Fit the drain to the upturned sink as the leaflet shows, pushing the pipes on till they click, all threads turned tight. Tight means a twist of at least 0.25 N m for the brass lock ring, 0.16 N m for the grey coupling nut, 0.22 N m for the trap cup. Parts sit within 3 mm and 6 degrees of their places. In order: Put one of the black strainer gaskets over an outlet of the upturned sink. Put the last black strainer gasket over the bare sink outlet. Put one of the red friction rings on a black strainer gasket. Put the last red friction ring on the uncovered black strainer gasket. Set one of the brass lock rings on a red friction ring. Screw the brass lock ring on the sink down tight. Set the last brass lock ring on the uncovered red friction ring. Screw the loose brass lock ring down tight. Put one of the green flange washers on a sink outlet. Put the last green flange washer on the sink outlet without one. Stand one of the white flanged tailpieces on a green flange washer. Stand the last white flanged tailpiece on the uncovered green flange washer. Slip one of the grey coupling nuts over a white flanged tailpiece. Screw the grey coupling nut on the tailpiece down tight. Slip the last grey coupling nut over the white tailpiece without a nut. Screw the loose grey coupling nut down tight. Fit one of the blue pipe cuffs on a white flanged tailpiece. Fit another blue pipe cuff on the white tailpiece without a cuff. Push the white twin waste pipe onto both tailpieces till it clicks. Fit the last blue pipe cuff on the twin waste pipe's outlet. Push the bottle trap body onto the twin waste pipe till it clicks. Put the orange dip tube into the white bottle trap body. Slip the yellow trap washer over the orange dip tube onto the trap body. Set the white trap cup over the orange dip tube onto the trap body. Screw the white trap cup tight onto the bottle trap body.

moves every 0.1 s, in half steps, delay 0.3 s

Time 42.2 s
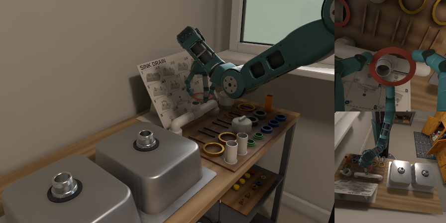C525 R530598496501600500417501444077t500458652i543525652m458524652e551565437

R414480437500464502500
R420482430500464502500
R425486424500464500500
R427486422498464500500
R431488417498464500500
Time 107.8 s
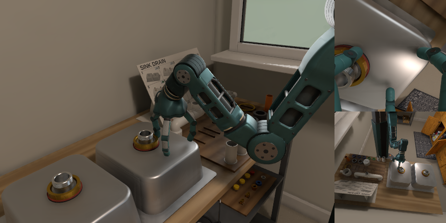C525 R501605419500600500572500431100t500441652i550529653m450529652e560591392

R456500449t500498500
R447500470t500498500
R439500491t500498500
R439500511
R444500529
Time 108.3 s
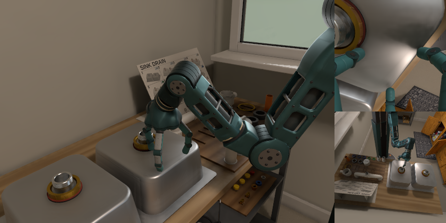C525 R494605403500600500573500432099t500444652i550529653m450529652e558591386

R455500544
R468500555
R485500561
R499500562
R509500555
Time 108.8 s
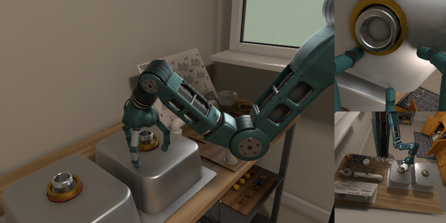C525 R480605409501600500573499432100t500442652i550529653m450529652e547585388

R512498547
R506498526
R503500508
hold
hold
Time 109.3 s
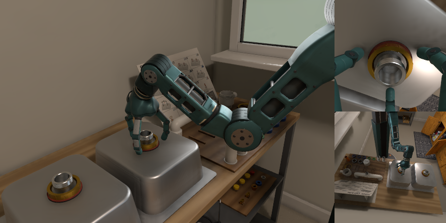C525 R480605424500600500573500432100t500442652i550529653m450529652e546583396

R498500500500494500500t500503500i498499500m503499500
R498500500500488500500t500505500i496498500m504497500
R500498500500484500500
R502498498500482500500t500505500i496498500m504497500
R500500500500484500500t500501500i498499500m502499500
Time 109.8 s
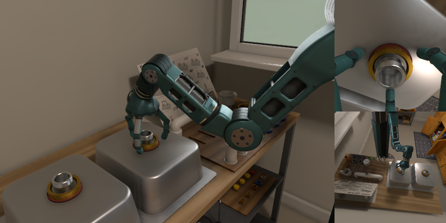C525 R480605424500600500575500434097t500444652i550529652m451528652e546583396

R500500500500486500500t500505500i493496500m508496500
Rt500501500i499499500m501499500
Rt500506499i493496499m507496499
R500500500500498500500t500499500i501500500m498501500
Rt500505500i496498500m504498500
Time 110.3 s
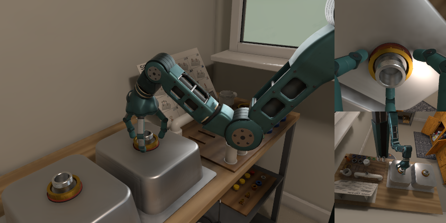C525 R480605424500600500584500445083t500450652i543525653m458525652e547584397

Ri496498501m504498501
Ri496498500
Rt500504500i500500499m501500500
Ri494497499m505497499
Rt500509499i488493498m512493497
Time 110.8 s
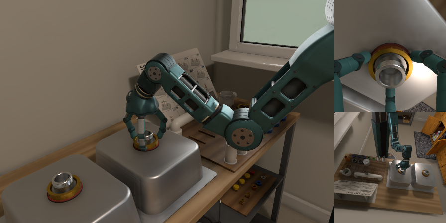C525 R480605424500600500584500446074t500455652i540523653m461522653e547584397

Rt500512497i482490496m517490495
hold
R500500500i484491496m516491496
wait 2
R500500500500514500500
R500500500500526500500
R500500500500528500500
R500500500500528500500
R500500500500528500500
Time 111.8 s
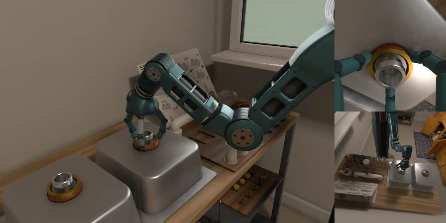C525 R480605424500600500580500441071t500457652i538522652m463522652e547584397

R500500500500528500500
R500500500500528500500
R500500500500528500500
R500500500500528500500
R500500500500530500500
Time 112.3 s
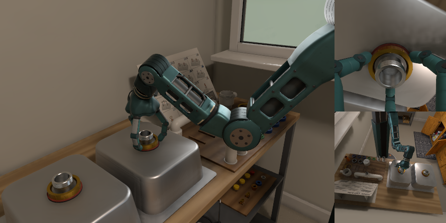C525 R480605424500600500562500422071t500457652i538522652m463522652e545583396

R500500500500530500500
R500500500500528500500
R500500500500528500500
R500500500500528500500
R500500500500522500500
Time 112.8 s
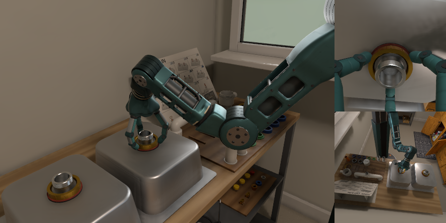C525 R480605424500600500539500408071t500457652i538522652m463522652e542581395

R500498500500516500500
R500500500500512500500
R500500500500512500500
R500500500500512500500
R500500500500512500500
